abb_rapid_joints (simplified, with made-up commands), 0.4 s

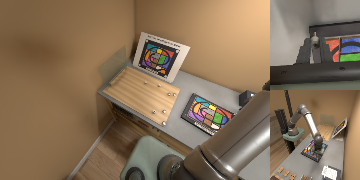R joints 12 45 -21 85 18 54 58, 573 -261 80, 0 0 -100, -99 11 0, 16. Torso joints 510. Base. Camera -6 188 690, 49 30 -82, 53 -85 0
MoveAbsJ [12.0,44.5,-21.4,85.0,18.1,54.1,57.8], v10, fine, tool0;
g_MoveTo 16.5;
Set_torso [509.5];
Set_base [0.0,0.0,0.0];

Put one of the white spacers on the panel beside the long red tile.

MoveAbsJ [12.2,44.9,-21.1,85.2,18.2,53.5,57.4], v20, fine, tool0;
g_MoveTo 0.2;
